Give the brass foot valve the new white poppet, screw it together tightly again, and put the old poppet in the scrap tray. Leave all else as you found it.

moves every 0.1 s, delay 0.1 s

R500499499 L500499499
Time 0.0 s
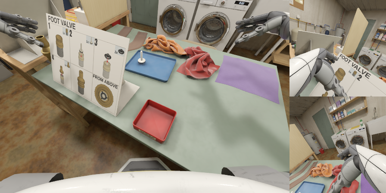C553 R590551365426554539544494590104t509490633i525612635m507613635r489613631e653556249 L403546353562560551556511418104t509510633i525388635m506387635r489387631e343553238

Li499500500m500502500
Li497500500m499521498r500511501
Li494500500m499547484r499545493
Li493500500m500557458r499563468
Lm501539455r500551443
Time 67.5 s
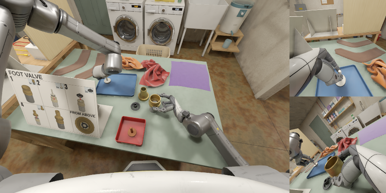C553 R513629334407531522523500597056t513518634i525590638m507592635r489546561e606634231 L436622383500587550600500501000t517462634i518439635m507453576r489457568e417515327

Rt497543486 L538475474500511500500t501490497m500500497r500500497
Rt497543486 L546480469500511500500t501490497m500500497r500500497e525481498
Rt496543486 L550484467500511500500t501490497m500500497r500499497
Rt496543486 L550484466500511500500
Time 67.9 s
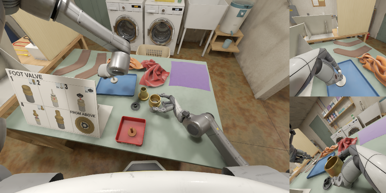C553 R513629334407531522523500597056t513518634i525590638m507592635r489546561e605634231 L455613371508587549599500484000t517462634i518439636m507453572r489456564e426506325

Rt496543486 L549484466500512500500t501490497m500500497r500499497
Rt496543486 L549485466500512500500
Rt496543486 L550484466500511500500t501490497m500499497r500499498e536488496
Rt496543486 L550484467500511500500e537488494
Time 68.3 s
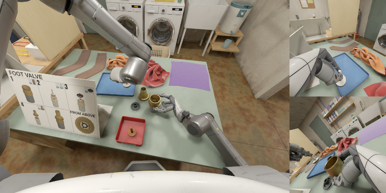C553 R513629334407531522523500597056t513518634i525590638m507592635r489546561e605634231 L477606356516586548595501468000t517462634i518439636m507452569r489455561e441500324

Rt496543486 L549484467500511500500e536489492
Rt496543486 L549485467499512499500e535490491
Rt496543486 L548485467499512499500
Rt496543486 L547486468500511500500
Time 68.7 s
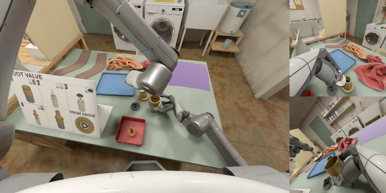C553 R512629334407531522523500597056t513518634i525590638m507592635r489546561e605634232 L497601344523587544589500454000t517462634i518439636m507452568r489454561e453497321

Rt496543486 L537495475500510500500
Rt496543486 L522507484500509499500
Rt496543486 L509511493
Rt496543485 L502505497500502499500
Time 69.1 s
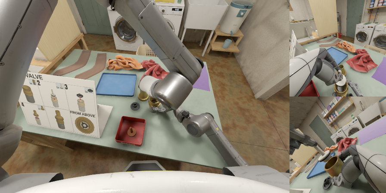C553 R512629334407531522523500597056t513518634i525590638m507592635r489546561e605634232 L511601335529587541581501442000t517462634i518439636m507452568r489454561e466497318

Rt496543486 L499500499
Rt496543486
Rt496543486
Rt496543486 L499503499
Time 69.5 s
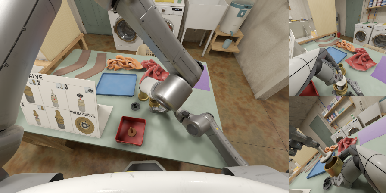C553 R512629334407531522523500597056t513518634i525590638m507592635r489546561e605634232 L511602335529586541581500441000t517462634i518439636m507452568r489454561e466497318

Rt496543486 L499509499
Rt496543486 L499514499
Rt496543486 L499517499
Rt496543486 L499518498
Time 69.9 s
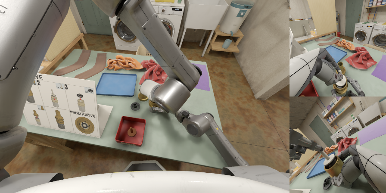C553 R512629334407531522523500597056t513518634i525590638m507592635r489546561e605634232 L511606335529587541581500441000t517462634i518439636m507452568r489454561e467500320

Rt496543485 L499516499
Rt496543485 L499514499
Rt495543486 L498511498
Rt495543486 L498507498
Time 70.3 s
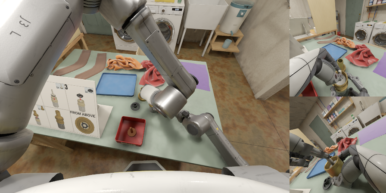C553 R512629334407531522523500597056t513518633i525590638m507592635r489546561e605634231 L511614335529586541581500442000t517462634i518439636m507452568r489454561e471507322

Rt495543486
Rt495543485
Rt495543485
Rt495543486 Li501509496r500499500
Rt495543486 Lt501496499i500504499
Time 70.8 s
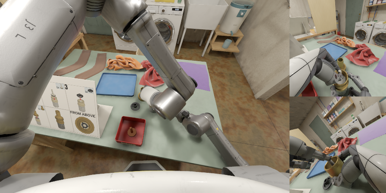C553 R512629334407531522523500597056t513518633i525590638m507592635r489546561e605634232 L511615335529586541581500442000t517462634i518439636m507452568r489454561e471508322

Rt495543485 L500499499500499500500t500501500i500500501r500501500
Rt495543485 L500498499500498500500i500499500r500501500
Rt495543486 L499498499500497500500t500501500
Rt495543486 L499489499t500501500i500499499
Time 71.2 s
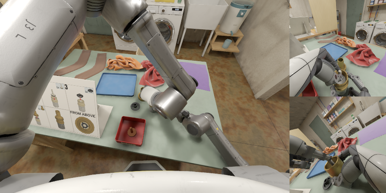C553 R512629334407531522523500597056t513518633i525590638m507592635r489546561e605634232 L511614335528587541583500444003t516464634i518437636m507452568r489455561e471508322

Rt495543485 L499477499t500502500i500498500
Rt495543485 L487474500500498500500t499505500i499494500m500500502r500500502e483477495
Rt495543485 L472477502499496500500t499508500i499490500m500503504r500501506e473478497
Rt495543485 L458489504499495501500t498510500i499489500m500501507r500502507e467486502
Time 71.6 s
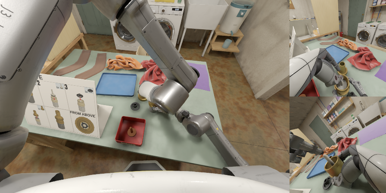C553 R512629334407531522523500597056t513518633i525590638m507592635r489546561e605634232 L507606335527587542584500446009t516467634i517433635m507452569r489455562e467502320

Rt495543485 L449503505499495501500t498510500i499490500m500500505r500501506e465497507
Rt495543485 L451520505499494501500t499506500m500499507r500501504e472512512
Rt495543485 L460534504498493501500r500500503e485526515
Rt495543486m500468490 L475545501498493501500
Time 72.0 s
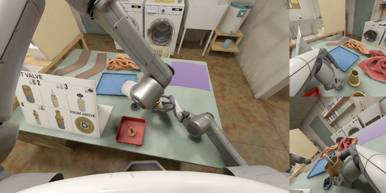C553 R513629334408531522523500597056t513518633i525590638m507592635r489546561e605634232 L486612338522588542589499454025t514478634i516421636m507453579r489457570e453503325

Rt495543485 L489550500499494501500
Rt495543485 L496545499500496501500m500500501
Rt495543485i500492500 L499534498500497501500
Rt495543485 L499520498500498500500
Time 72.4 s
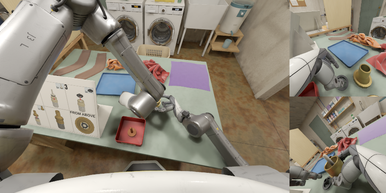C553 R512629334407531522523500597056t513518633i526589638m509592635r489546561e605634231 L483630338519589542591500459025t514478634i516421636m507453580r489456571e456518329

Rt495543485 L499507498
Rt495543485
Rt495543486
Rt495543486 Lt500499500i500501500
Rt495543485 L500505500t501496500i500504500
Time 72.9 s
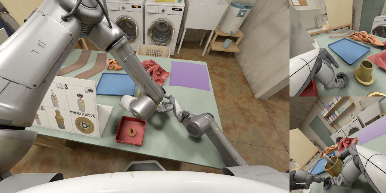C553 R512629334407531522523500597056t513518633i526589638m509592635r489546561e605634231 L483634338518589542592500461025t514478634i516421636m507453580r489456571e457523330

Rt495543485 L502514501t501495500i500505500
Rt495543486 L502518501t501495500i500505500
Rt495543486 L500518499t501496500i500505500e494526505
Rt495543486 L499512498t501496500i500505500e490521505
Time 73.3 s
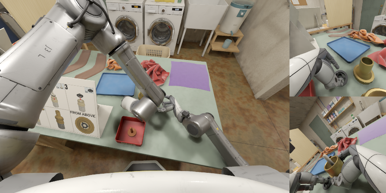C553 R512629334407531522523500597056t513518634i526589638m509592635r489546561e605634231 L484640338518589542592500461017t515473634i516426636m507453580r489456571e457530332

Rt496543486 Lt501496500i500506500e492510503
Rt496543486 L499500499500500500500t500496500i500506500
Rt496543486 Lt501496500i501506500
Rt496543486 Lt500499500i500502500
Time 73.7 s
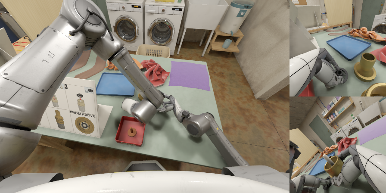C553 R513629334407531522523500597056t513518634i526589638m509592635r489546561e605634231 L483642338518589542592500461010t515469634i516432636m507453580r489456571e456533332

Rt496543486 Lt500497499i501505498
Rt496543486 Lt500492498i501509497m500500497r500500498
Rt496543486 L499499499t501488497i502512496r500500497
Rt496543486 L499489499t501488497i502510497m500500496r500500497
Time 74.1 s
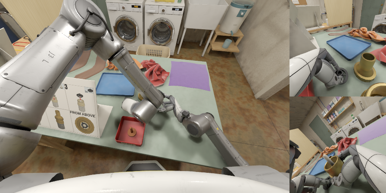C553 R512629334407531522523500597056t513518634i526589638m509592635r489546561e605634231 L483642338518589542592500461008t515468634i517435635m507453578r489456570e456533332

Rt496543486 L499475499500501500500t501488497i502511497m500500497r500500497
Rt496543486 L499460499500503500500t501488497m500500497r500500497
Rt497544486 L500447499500504500500t501489497m500500497r500500497
Rt497544486 L507442498500505500500t501489497m500500497r500499497
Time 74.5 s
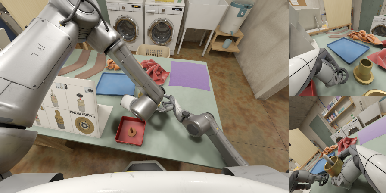C553 R512629334407531522523500597056t513518634i526589638m509592635r489546561e605634231 L483632338519589542591500459008t516468634i518435636m507453575r489456566e453524331

Rt497544486 L516443497500506500500e495450483
Rt497544486 L528449496500506500500t501489497m500500497r500499497
Rt497544485 L540457495500506500500
Rt497544485 L546469494500506500500t501489497m500500497r500499498
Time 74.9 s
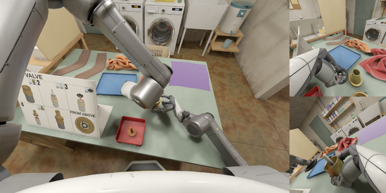C553 R513629334407531522523500597056t513518634i526589638m509592635r489546561e605634232 L493606337522589540587500450008t516467634i517435636m507453571r489455562e453500323

Rt497544485 L548481494500507500500
Rt497544485 L536499495500506499500t501489497m500499498r500498499
Rt497544485 L517516496500505499500
Rt497544485 L504517498
